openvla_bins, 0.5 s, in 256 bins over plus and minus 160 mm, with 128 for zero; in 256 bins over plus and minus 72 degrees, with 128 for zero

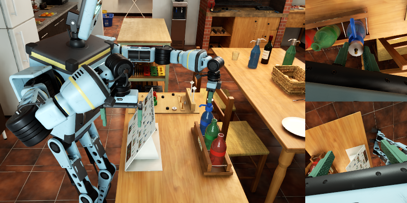R -106 73 856, -2 87 50, -100 -3 2, 110. L 322 -13 1374, -2 87 50, 37 -46 81, 33. Base. Camera 941, 2 -86 -50

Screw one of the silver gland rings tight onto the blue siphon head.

128 128 128 128 128 128 255 129 128 128 128 118 122 112 128 128 128
